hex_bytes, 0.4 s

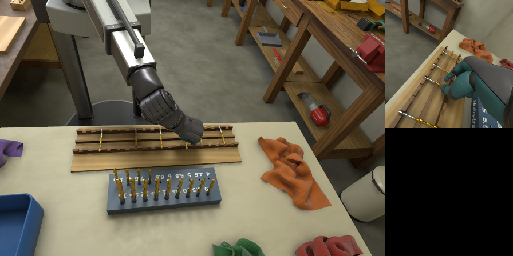R 73 614 488, -6 98 20, 99 3 13, 0, tips 20 37 122, 21 61 123, 6 29 74, -9 26 81, -17 28 71. Base. Camera 1468, 11 75 65, 99 -15 0

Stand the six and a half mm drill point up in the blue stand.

7F88038307CA8D07ACFFF800800800800800800800800800800800800800800800800800800
